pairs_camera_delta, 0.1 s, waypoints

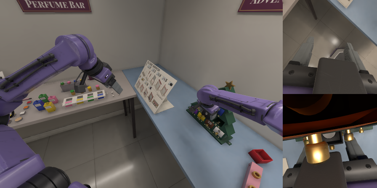R 410 120 637, 44 58 69, 39 57 -72, 64. L -129 -31 470, 28 46 84, 80 37 -47, 72. Base. Camera 1468, 0 -78 -62

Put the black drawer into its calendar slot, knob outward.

R: position x=-2 y=+1 z=-1 rotation rx=+0.0 ry=-0.3 rz=-0.4 | L: position x=-1 y=+0 z=+0 rotation rx=+0.2 ry=+0.0 rz=-0.1 | base forward=+0 left=+0 turn_left=+0.0
